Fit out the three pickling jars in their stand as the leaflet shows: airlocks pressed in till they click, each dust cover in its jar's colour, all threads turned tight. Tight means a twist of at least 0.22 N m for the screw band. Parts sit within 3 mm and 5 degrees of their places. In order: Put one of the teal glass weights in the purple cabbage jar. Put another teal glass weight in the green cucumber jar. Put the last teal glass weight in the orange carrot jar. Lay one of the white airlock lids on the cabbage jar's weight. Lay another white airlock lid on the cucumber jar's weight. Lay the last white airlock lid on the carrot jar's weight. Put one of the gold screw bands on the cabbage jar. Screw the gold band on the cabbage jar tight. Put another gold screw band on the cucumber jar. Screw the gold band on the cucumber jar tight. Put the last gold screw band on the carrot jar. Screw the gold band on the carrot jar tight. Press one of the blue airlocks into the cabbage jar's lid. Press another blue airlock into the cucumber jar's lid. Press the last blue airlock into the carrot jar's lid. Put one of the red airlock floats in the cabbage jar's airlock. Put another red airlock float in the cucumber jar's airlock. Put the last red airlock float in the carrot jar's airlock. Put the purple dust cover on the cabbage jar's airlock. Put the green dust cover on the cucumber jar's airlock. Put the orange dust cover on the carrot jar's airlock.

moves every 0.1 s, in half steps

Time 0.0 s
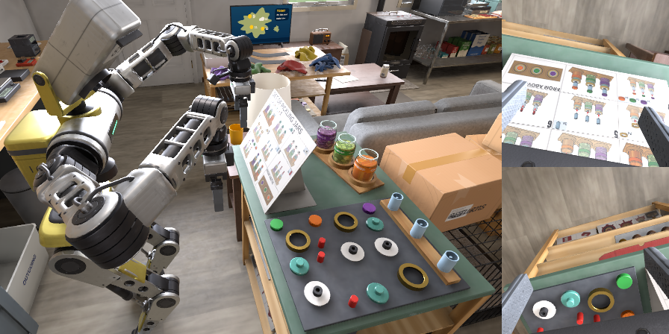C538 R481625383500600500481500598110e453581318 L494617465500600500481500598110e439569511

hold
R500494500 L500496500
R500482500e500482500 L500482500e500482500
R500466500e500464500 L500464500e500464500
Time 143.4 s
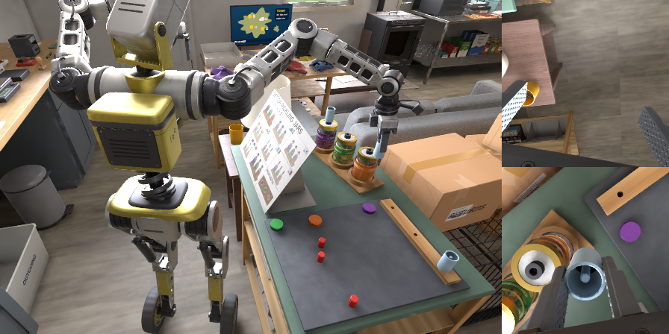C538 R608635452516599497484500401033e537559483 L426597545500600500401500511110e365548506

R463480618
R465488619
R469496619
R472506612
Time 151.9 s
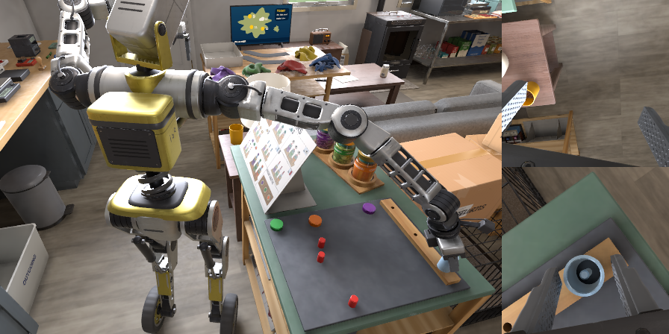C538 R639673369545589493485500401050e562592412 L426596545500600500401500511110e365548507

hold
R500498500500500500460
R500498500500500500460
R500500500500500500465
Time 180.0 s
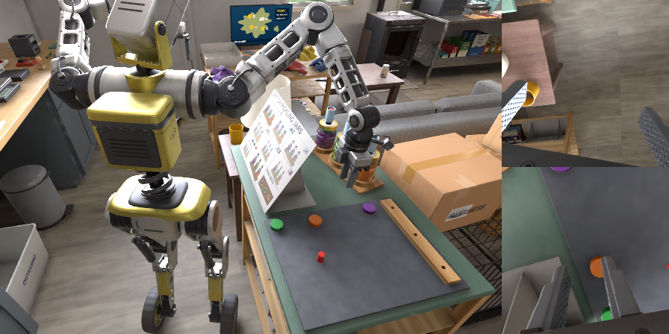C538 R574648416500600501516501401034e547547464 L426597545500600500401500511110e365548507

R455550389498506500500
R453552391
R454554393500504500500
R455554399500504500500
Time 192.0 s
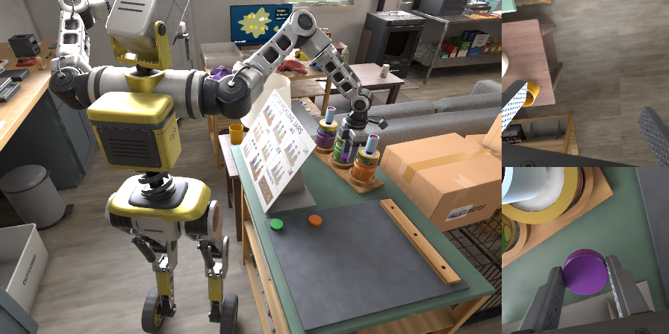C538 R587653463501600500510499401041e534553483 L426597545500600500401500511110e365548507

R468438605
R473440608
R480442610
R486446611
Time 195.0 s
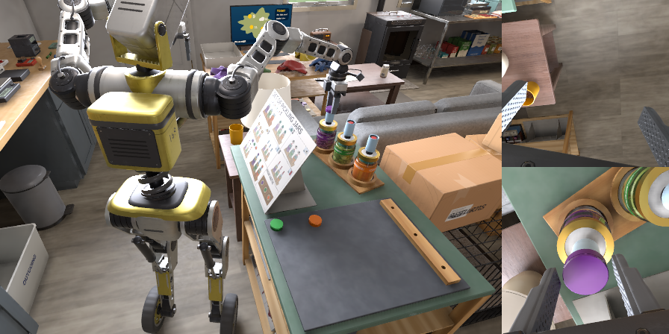C538 R584639521500600500510500401052e519564497 L426597545500600500401500511110e365548506

R500482500
R501464496e498476492
R502460481e496466489
R504466458500504502500
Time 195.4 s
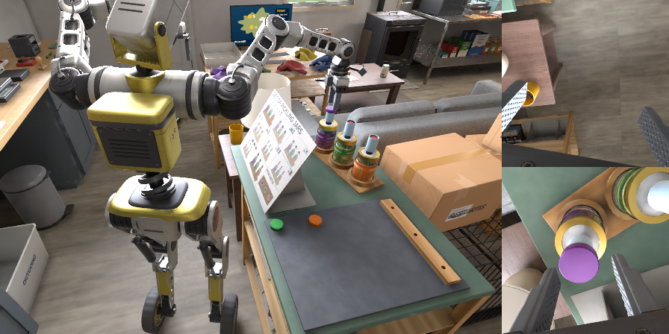C538 R584632519500600500510500400052e519560496 L425597545500600500401500511110e365548506

R503474426499510506500
R503480395500516508500
R499488378500520510500
R494492373500522512503
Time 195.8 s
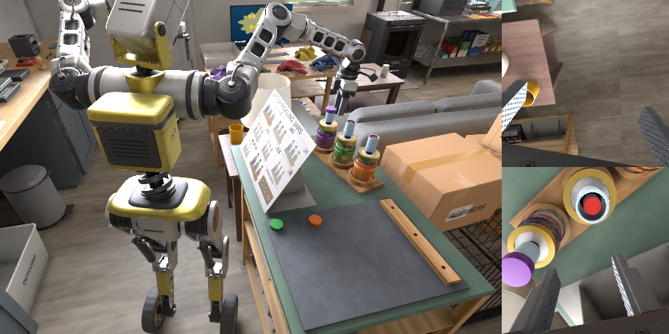C538 R584628496494600501497500400052e519551491 L426596545500600500401500511110e365548506

R488500374498522513500
R484506375498520513500
R480512373500520512500e533474463
R476516374502522512500e539476459
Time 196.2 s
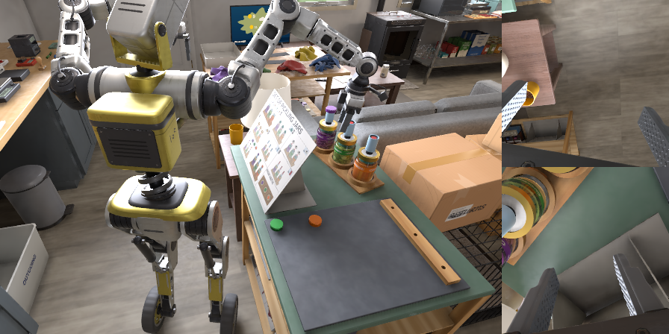C538 R580630469485599503482500402055e525545484 L426597545500600500401500511110e365548506

R471520377502522512500e541484459
R467522380500520512500e544490458
R461528381500520512500
R456532385502522510500
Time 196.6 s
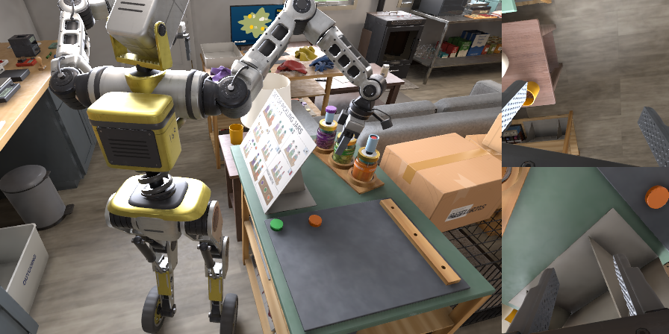C538 R572635443477597508466500406055e534542475 L426596545500600500401500511110e365548506

R451538390504522509500
R448542394504520511500
R440548398504520511500
R435552403504522509500
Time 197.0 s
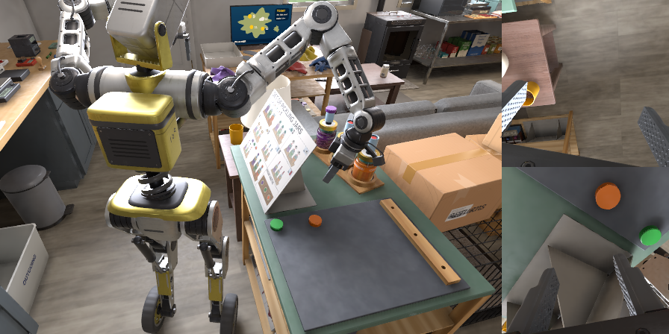C538 R560645421472595516452501412055e547545462 L426597545500600500401500511110e365548506

R429556413504522509500
R425562422504520511500
R421570435506520511500
R418576447506522509500
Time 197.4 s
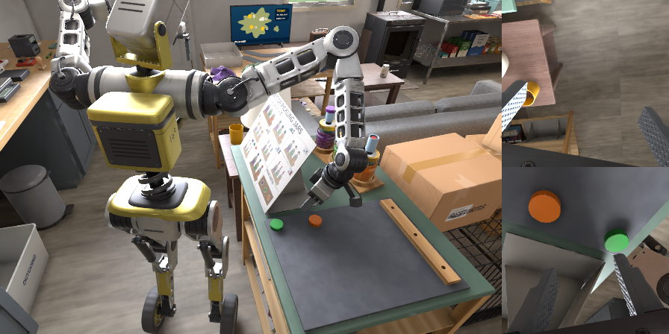C538 R543659405468591525439500421055e559556445 L426597545500600500401500511110e365548506

R417578466506520507500
R423576485504518507500
R443562501503510505500
R465544509500504502500
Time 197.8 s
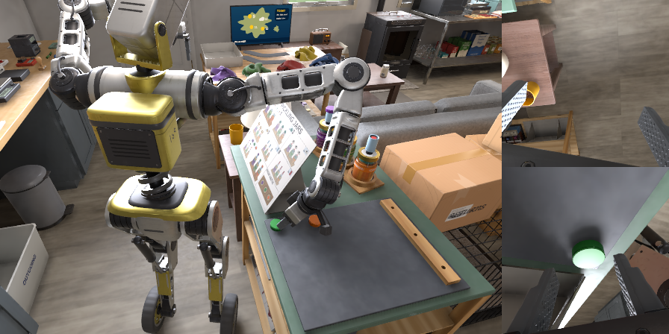C538 R529674403467589532431500428055e564570431 L426596545500600500401500511110e365548506

R485522507
hold
hold
R492510510
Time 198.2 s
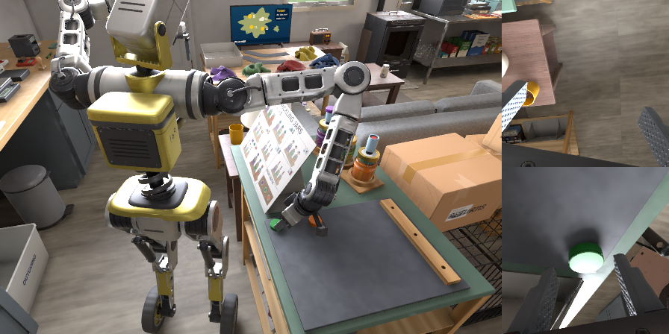C538 R528675404467589532430500428055e564572430 L426597545500600500401500511110e365548506

R483520518
R482526520
R485526515
R486526513
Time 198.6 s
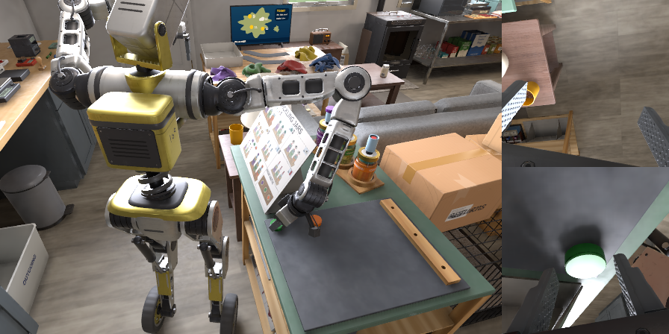C538 R524681408467589532430500428055e565574428 L426596545500600500401500511110e365548506

R490522510
R495514505
hold
R500500500
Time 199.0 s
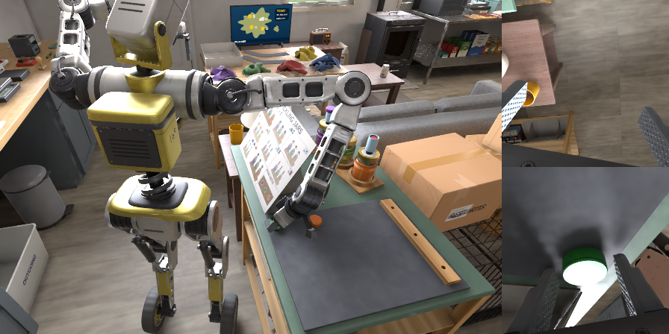C538 R523684409467589532430500428055e565576427 L426596545500600500401500511110e365548506

R500500500500500500460
R500500500500500500460
R500500500500500500460
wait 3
R500488500
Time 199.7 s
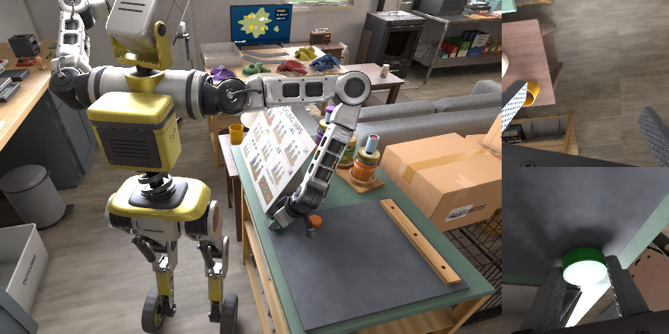C538 R523684409467589531430500428040e565576427 L426597545500600500401500511110e365548506

R502476500
R515468501
R532464506
R558454513
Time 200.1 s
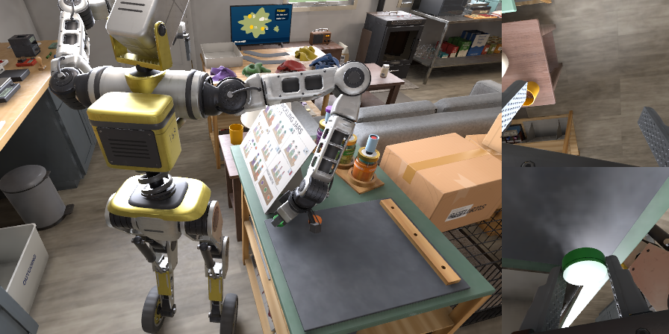C538 R526677409467589531430500428040e564570430 L426597545500600500401500511110e365548506

R579442518
R593436526
R597434533
R596436539
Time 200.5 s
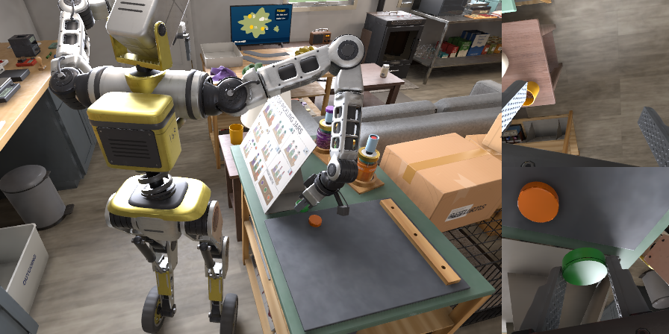C538 R545664414467589531431499428040e560558441 L426597545500600500401500511110e365548506

R595438546
R594438552
R592440559
R587442566
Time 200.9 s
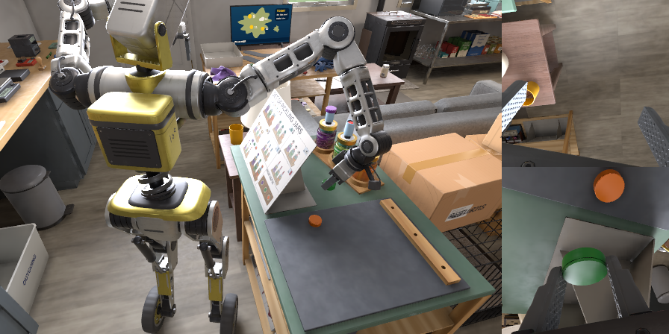C538 R565651425467589531431499428040e555551450 L426597545500600500401500511110e365548506

R582446573
R578448580
R573450587
R566454595
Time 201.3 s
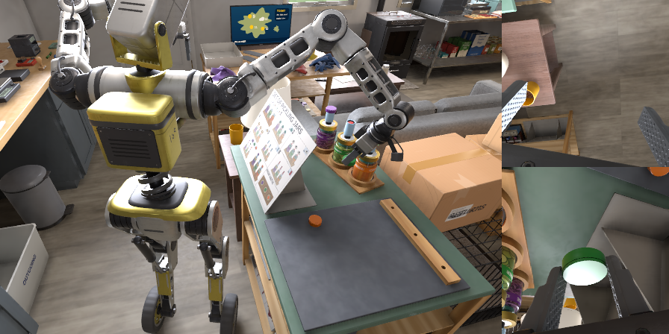C538 R582639442467589531431499428040e551548457 L426596545500600500401500511110e365548506

R559458600
R550464606
R543468612
R532474616
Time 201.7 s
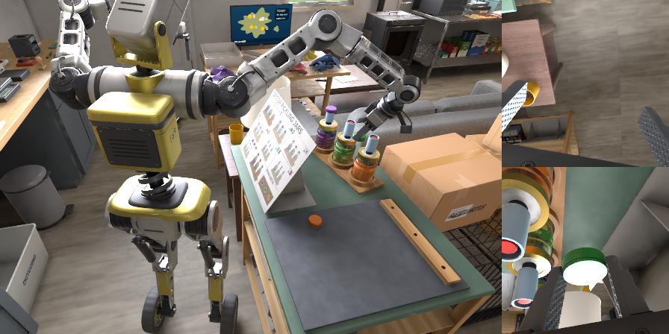C538 R594631464467589531431499428040e549550462 L426596545500600500401500511110e365548506

R522480618
R512488616
R505496603
R498502578
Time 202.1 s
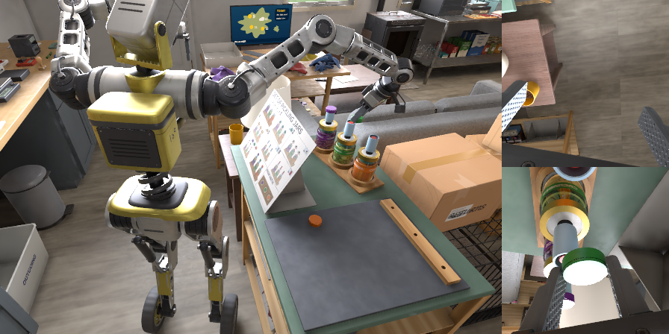C538 R597628486467589531431499428040e548554469 L426597545500600500401500511110e365548506

R496506550
R497504523
hold
hold
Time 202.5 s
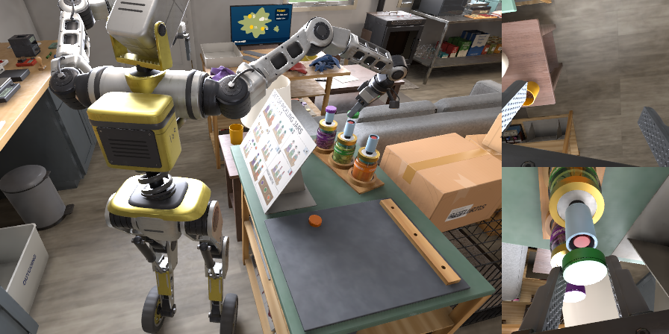C538 R596629495467589531430500428040e547556472 L426596545500600500401500511110e365548506

hold
hold
R500514500
R500528502
R500532500
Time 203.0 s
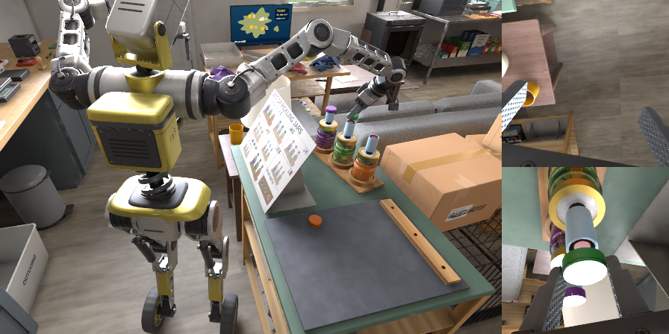C538 R596632495467589531430500428040e547558472 L426596545500600500401500511110e365548506

R500528500
R500526500
R500522500
R500514500e505502495
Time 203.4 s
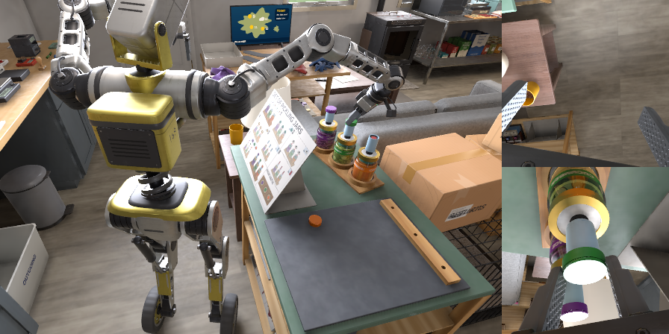C538 R596637495467589531431500428040e548560472 L426597545500600500401500511110e365548506

hold
R500500500
hold
R500500500500500500512
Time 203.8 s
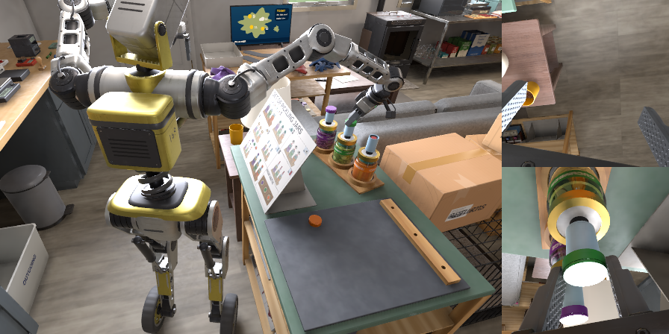C538 R596638495467589531430500428040e549560472 L426597545500600500401500511110e365548506

hold
hold
hold
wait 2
R500480500
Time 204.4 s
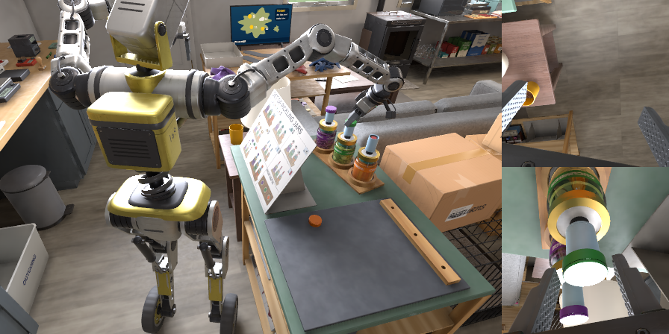C538 R596638495467589531430500428052e549560472 L426597545500600500401500511110e365548506

R500464498
R499464484
R498474462498502498500
R496484431495506495500
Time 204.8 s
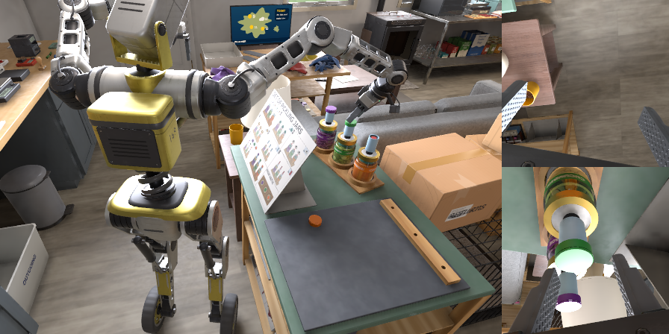C538 R596631490469590531430500429052e547555471 L426597545500600500401500511110e365548506

R488492404493508493500
R479504388490510492500
R474514383490512490503
R468524384490512490500
